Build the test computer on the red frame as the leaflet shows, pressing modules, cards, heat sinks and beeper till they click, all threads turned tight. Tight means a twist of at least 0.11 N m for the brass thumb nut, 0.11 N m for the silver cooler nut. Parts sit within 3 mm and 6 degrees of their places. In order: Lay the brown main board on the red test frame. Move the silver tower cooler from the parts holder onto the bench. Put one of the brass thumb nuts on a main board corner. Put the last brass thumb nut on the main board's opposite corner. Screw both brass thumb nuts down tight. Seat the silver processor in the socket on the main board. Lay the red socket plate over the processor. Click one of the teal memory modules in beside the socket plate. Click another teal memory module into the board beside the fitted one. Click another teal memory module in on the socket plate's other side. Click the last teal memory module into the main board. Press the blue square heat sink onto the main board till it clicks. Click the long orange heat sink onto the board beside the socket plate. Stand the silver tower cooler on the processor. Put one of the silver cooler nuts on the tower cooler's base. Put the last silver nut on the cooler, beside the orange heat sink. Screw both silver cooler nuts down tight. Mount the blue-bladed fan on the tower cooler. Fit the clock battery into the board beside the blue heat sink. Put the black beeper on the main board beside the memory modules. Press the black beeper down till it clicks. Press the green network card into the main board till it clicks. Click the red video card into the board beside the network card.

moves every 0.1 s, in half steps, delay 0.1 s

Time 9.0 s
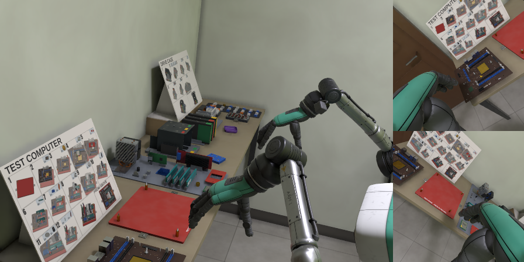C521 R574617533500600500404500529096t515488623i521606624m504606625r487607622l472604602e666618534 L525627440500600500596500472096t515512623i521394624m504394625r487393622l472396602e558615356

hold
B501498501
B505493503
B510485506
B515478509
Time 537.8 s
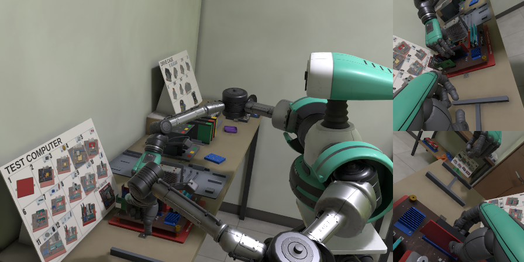C521 R478667533497600494476494403011t516534625i524560625m506559626r490543556l480538554e546608613 L483654469500600499515499401008t517469606i518436608m506456574r490460566l478461560e555623406

R502498499
R502498499
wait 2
Rt501514496i499494498m500493497l500500501 Lt499506501i499495500
Rt500501500i500500501m500499500l500500501 Lt499512500i499489500
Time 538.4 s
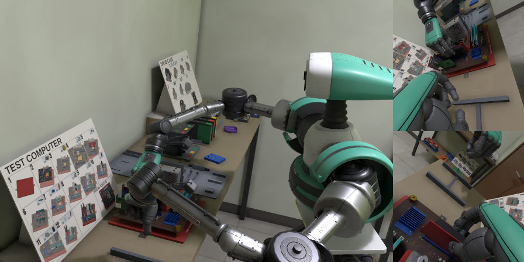C521 R478667533497600495476494403012t516533625i524560625m506559626r490543556l480538554e546608613 L483654469500600499515499401010t517471607i518435608m506456574r490460566l478461560e555623406

Rt500499500i500501500m500501500l501500500 L501500497t498516503i498485503
R502496499t500499500i500502500m500502500l501500500 Lt497515508i498487507
R500480500t500499499i500502499m500502499 Lt498510508i498490508
R501460502t500498500i500503500m500503500e502478503
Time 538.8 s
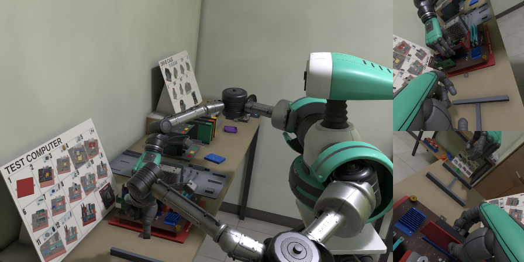C521 R478667533497600495476494403016t515531625i524562625m506561626r490543556l480538554e546607613 L483654469500600499515499401035t515487613i515419613m506456574r490460566l478461560e555623406

R505434507500504500500t500493499i500507500m500508500r500498503l500500501e510462510 Lt499502502i500498502
R514416517502508499500t500494500i500505501m500506500r500497504l500500503 Lt500501500
R535420544502520499500t500497499i500503500r500498507 Lt501500500
R557436570502532496500
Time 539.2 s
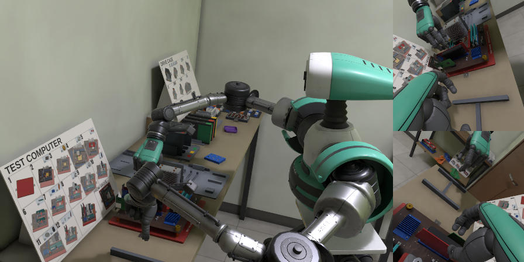C521 R481650537497600496469495405028t515525624i524568626m506568626r490540561l479538556e551599619 L483654468500600499515499401040t515491615i515416617m506456574r490460566l478461560e555623406

R570450585502538496500r500500504l500501503
R574458590502542496500
R575464592501544494500r500500502l500501502
R575464589503542493500r500500502
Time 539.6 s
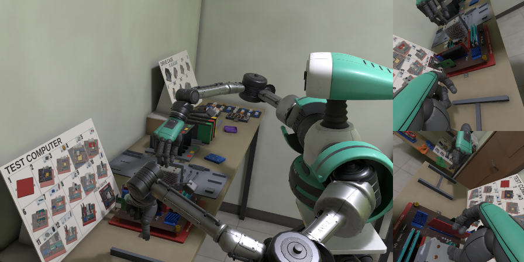C521 R495641554497600497445496417028t515525624i524568625m506568626r490540564l479538559e573596635 L483654469500600499515499401040t515491616i515416617m506456574r490460566l478461560e555623406

R567468580504538495500
R556472568502532496500
R540480552502524496500
R528486537502516496500
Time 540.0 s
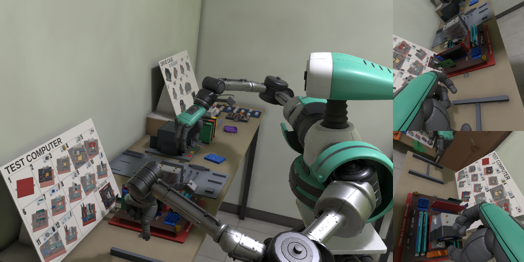C521 R509634571499600499424498436028t515525624i524568625m506568626r490540566l479539559e591601642 L483654469500600499515499401040t515491616i515416617m506456574r490460566l478461560e555623406

R514494520502508496500
hold
R500500500
R500500500500500500500
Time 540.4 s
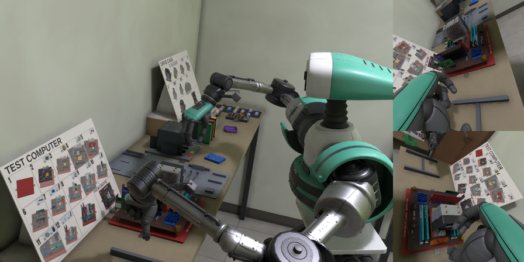C521 R511633574501600499421500438028t515525624i524568625m506568626r490540566l479539559e593602642 L483654469500600499515499401040t515491616i515416617m506456574r490460566l478461560e555623406

hold
hold
hold
hold
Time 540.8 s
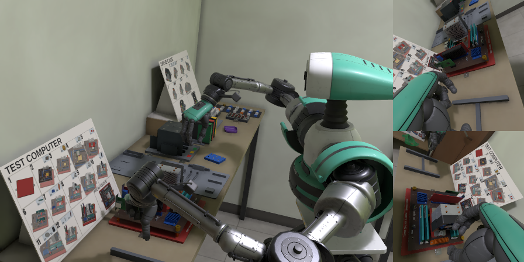C521 R511633574500600499421500438028t515525624i524568625m506568626r490540566l479539559e593602642 L483654469500600499515499401040t515491616i515416617m506456574r490460566l478461560e555623406

hold
hold
hold
hold
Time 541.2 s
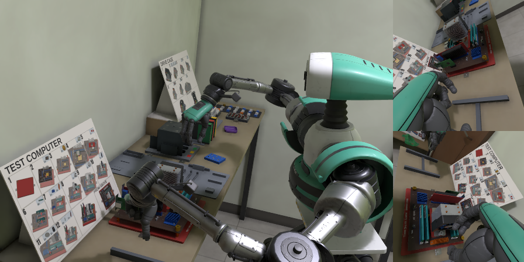C521 R511633574501600499421500438028t515525624i524568625m506568626r490540566l479539559e593602642 L483654469500600499515499401040t515491616i515416617m506456574r490460566l478461560e555623406

hold
hold
hold
hold
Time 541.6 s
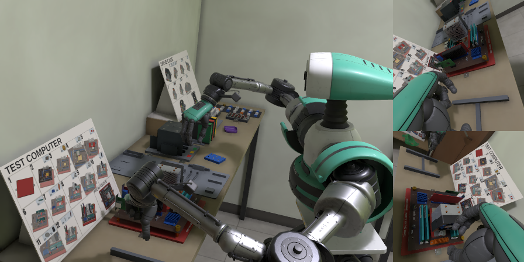C521 R511633574501600499421500438028t515525624i524568625m506568626r490540566l479539559e593602642 L483654469500600499515499401040t515491616i515416617m506456574r490460566l478461560e555623406

done
